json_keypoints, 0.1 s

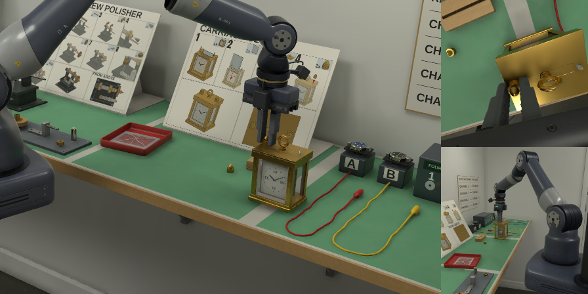R 546 -308 136, -1 0 -100, 18 -98 -1, 16. Camera -561 -1279 697, 66 66 -37, 72 -69 6
{"arm": {"points": [546.5, -308.9, 256.4, 542.5, -290.7, 136.5, 549.1, -326.0, 136.3]}}

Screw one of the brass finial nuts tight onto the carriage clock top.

{"arm": {"points": [546.3, -309.9, 256.7, 547.9, -300.3, 136.7, 542.6, -319.6, 136.7]}}
